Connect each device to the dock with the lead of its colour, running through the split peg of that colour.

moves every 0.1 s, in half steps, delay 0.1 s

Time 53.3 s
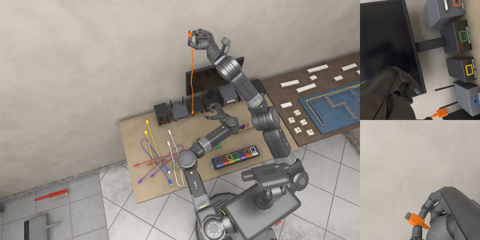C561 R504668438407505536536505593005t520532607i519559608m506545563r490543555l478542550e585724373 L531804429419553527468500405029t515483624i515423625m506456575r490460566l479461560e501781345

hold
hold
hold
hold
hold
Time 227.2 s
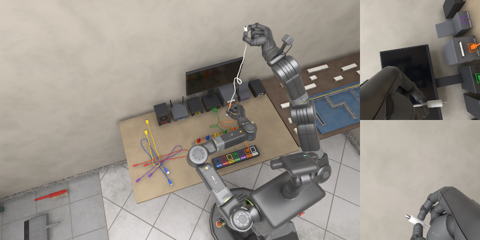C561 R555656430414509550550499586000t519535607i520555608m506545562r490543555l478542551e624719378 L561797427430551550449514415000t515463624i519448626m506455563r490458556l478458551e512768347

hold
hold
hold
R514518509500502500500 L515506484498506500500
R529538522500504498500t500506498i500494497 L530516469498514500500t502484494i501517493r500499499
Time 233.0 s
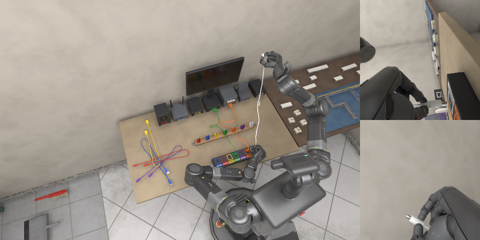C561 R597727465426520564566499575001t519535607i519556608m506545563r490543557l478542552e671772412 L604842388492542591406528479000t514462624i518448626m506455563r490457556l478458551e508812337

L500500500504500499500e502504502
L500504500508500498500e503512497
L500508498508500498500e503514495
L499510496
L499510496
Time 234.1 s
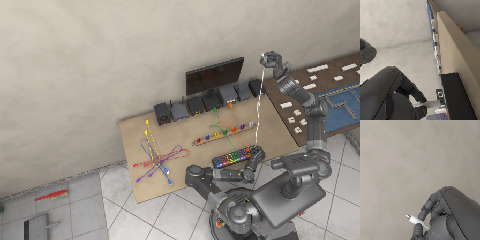C561 R597727465426520564566499575001t519535607i519556608m506545563r490543557l478542552e671772412 L605844389492537592407530480000t512461624i518447626m506455563r490457556l478458551e509815336

hold
L497506497
L497508497
L497510495
L497512495
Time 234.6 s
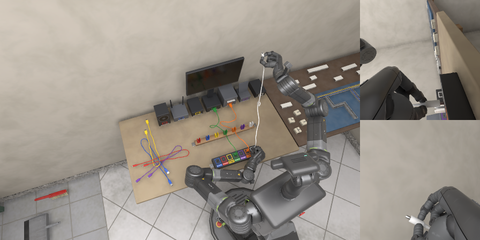C561 R597727465426520564566499575000t518535607i519556609m506544564r490543557l478542552e671772412 L604845388492537592407530480000t512461624i518447626m506455563r490457556l478458551e508815336

L497510497
hold
hold
hold
hold
L496506499t506482493i503522490
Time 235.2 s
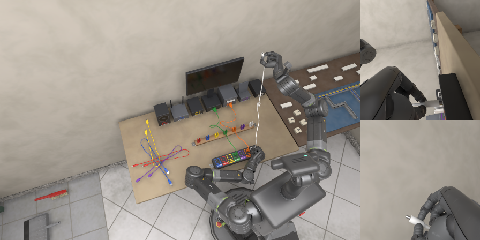C561 R597727465426520564566499575000t518535607i519556609m506544564r490543557l478542552e671772412 L604845388492537593407530480000t511460623i518447626m506455563r490457556l478458551e508816335

L494506499t506479492i503525489
L494510499t506479491i504525488
L496512499
L495514497t507479491i505526488
L495514497
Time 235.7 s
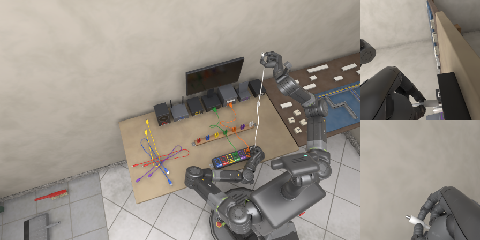C561 R597727465426520564566499575000t518535607i519556609m506544564r490543557l478542552e671772412 L604846388492537593407530480000t510459623i516446626m506455563r490457556l478458551e508816335

L495514497
hold
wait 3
L494512499t508476489i506532484
Lt509475488i507533483
L491516498t509475488
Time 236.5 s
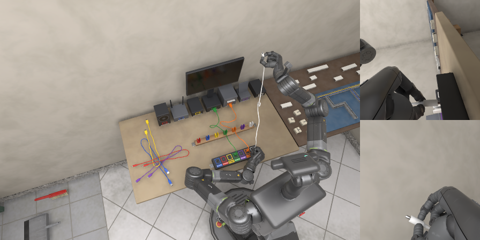C561 R597727465426520564566499575000t518535607i519556609m506544564r490543557l478542552e671772412 L604846388493537593407530480000t509457622i516445626m506455563r490457556l478458551e508817334

L493518497i507534482
L493520497
L493522497
L493522495
hold
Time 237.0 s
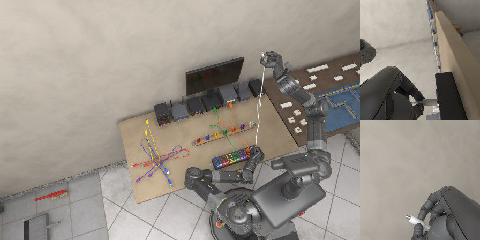C561 R597727465426520564566499575000t518535607i519556609m506544564r490543557l478542552e671772412 L604847388493536593407531481000t509455621i516446626m506455563r490457556l478458551e508817334

hold
hold
hold
hold
Rt500503498i500495497 L498504498498500500500i507533483e501494506
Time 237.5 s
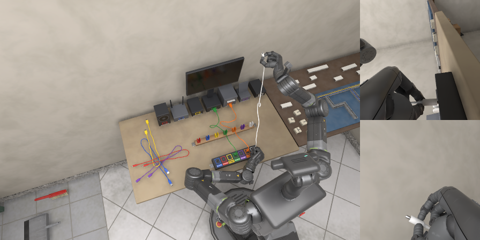C561 R597727465426520564566499575000t518535607i519556609m506544564r490543557l478542552e671772412 L604847388493536593407531481000t509455621i516446626m506455563r490457556l478458551e508818333

L500490498500500500500t508482492i505527487m500500501r500500501l500500501
L500488498t506497499i502510495m500501505r500501504l501501504
L499492496498500502500t505511502i499491499m500501509r500502508l501502507
L501494496493498508500t504514502i498486500m500499507r500502505l500501504
L505494493485494516500t503515502i497484501m500500503
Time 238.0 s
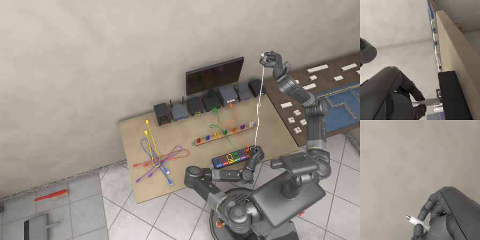C561 R597727465426520564566499575000t518534606i519555608m506544564r490543557l478542552e671772412 L604845389492537593407530480000t514461623i517446624m506456570r490459562l479460556e508816335

L507494494477492526500t501508501i498491501m500500502r500500502l500500502
L507494496472492529500t500502501i499498501m500500502r500500502e539442555
L505496497475492526500t500499500i500501500m500500502r500500502
L505496495482494520500r500500502
L501498494490496510500i500501500m500501501l501501501
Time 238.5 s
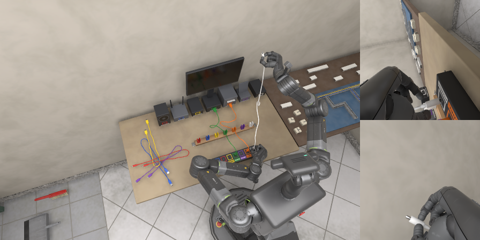C561 R597727465426520564566499575000t518534606i519555608m506544564r490543557l478542552e671772412 L605845388476551583405504470010t515471624i515436625m506456573r490459564l478460559e515805345

hold
L499498496498500500500
hold
hold
hold
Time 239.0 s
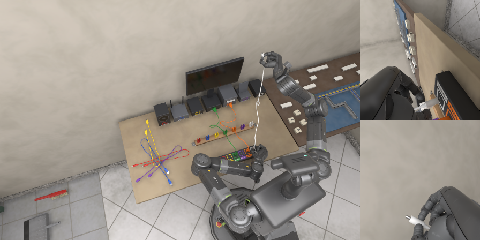C561 R597727465426520564566499575000t518534606i519555608m506544564r490543557l478542552e671772412 L605845387474553580405500469009t515470624i515436626m506457574r490459566l479461560e517803347

hold
L498496500
L497496505
L497496505
L497498503
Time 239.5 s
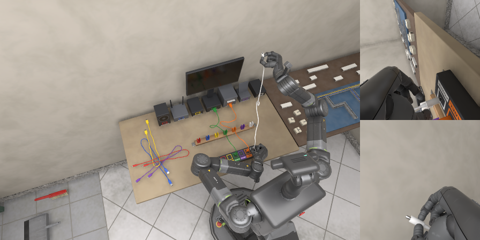C561 R597727465426520564566499575000t518534606i519555608m506544564r490543557l478542552e671772412 L605845388474553581405500469009t515470624i515436626m506457574r490459566l479461560e517803347

hold
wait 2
L498498498502500500500t500496500i501506500
hold
Lt500496500i501506500
Lt500496500i501506500
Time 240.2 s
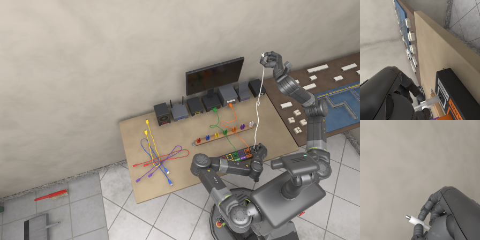C561 R597727465426520564566499575000t518534606i519555608m506544564r490543557l478542552e671772412 L604845389474553581405500469004t515468624i516440626m506457574r490459566l479461560e517803347

Lt499496500i500506500
Lt499496500i500506499
L501498496t500498500i500502499
L501498494t501496499i501506498
L500502492t501490497i502512496m500500497r500500497l500500498
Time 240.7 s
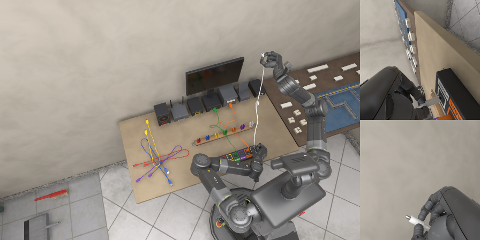C561 R597727465426520564566499575000t518534606i519555608m506544564r490543557l478542552e671772412 L604845389474553581405500469000t515464625i516445626m506457574r490459566l479461560e517803347

L499506494t501486495i503516494l501500497
L497510495t502485495i503517494m500500497r500500497
L497514495m500500497r500500497l501499497
Lt502486495i503517493m500500497
Lt502485495i503518493m500500497r500500497l500500498
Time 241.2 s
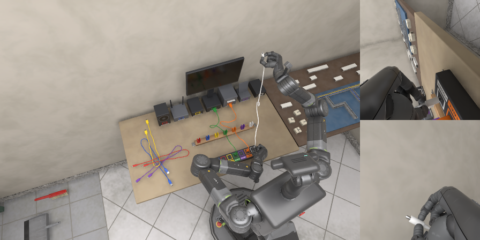C561 R597727465426520564566499575000t518534606i519555608m506544564r490543557l478542552e671772412 L605845388475552582405501470000t514462624i516446626m506457570r490460562l479461556e517804347

Lm500500497r500500497l500500498
hold
Lt503486495m500500497r500499497l500499498
hold
hold
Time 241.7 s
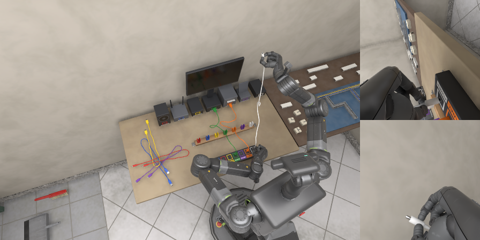C561 R597727465426520564566499575000t518534606i519555608m506544564r490543557l478542552e671772412 L605845388475552582405501470000t513461624i516445626m506456565r490459558l479460553e517804347

Lm500499498r500499499l500499499
Lt503485494i503520492
L493512497t504477490i505528487m500499499r499498499
L491518496t504474488i504532484
L489524494
L489522496
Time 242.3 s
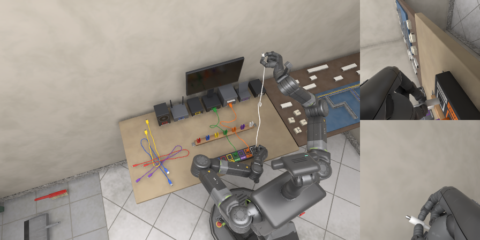C561 R597727465426520564566499575000t518534606i519555608m506544564r490543557l478542552e671772412 L605846387475552582405501470000t513460624i517445626m506455563r490457556l478459551e517805347

Lt505474488i506532484
hold
hold
hold
hold
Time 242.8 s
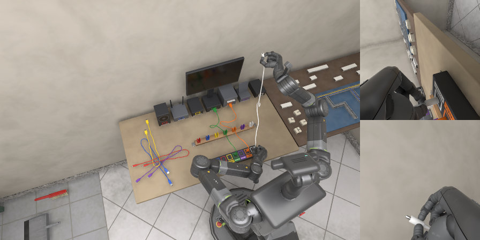C561 R597727465426520564566499575000t518534606i519555608m506544564r490543557l478542552e671772412 L605847387475552582405502470000t513460623i516445626m506455563r490457556l478459551e516805346

hold
hold
hold
hold
hold
